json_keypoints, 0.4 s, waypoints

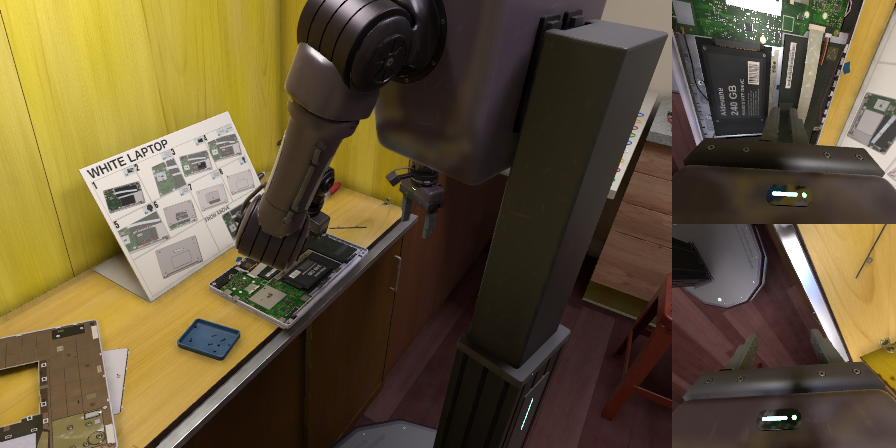R 295 -274 817, 0 1 -100, 97 -23 0, 76. L 426 10 803, 23 6 -97, 94 25 24, 13. Base. Camera -332 648 1501, 59 -60 -54, -69 -72 5
{"right": {"points": [294.8, -274.5, 937.3, 248.4, -263.0, 817.2, 341.6, -284.9, 817.3]}, "left": {"points": [398.3, 2.9, 919.7, 441.5, 14.6, 807.1, 410.8, 6.3, 799.2]}, "base": [0.0, 0.0, 0.000]}

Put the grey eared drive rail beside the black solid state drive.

{"right": {"points": [294.2, -274.0, 937.5, 248.1, -262.6, 817.4, 341.3, -284.4, 817.7]}, "left": {"points": [398.1, 3.1, 933.6, 441.3, 14.9, 821.0, 410.6, 6.6, 813.2]}, "base": [-0.2, -0.1, 0.000]}
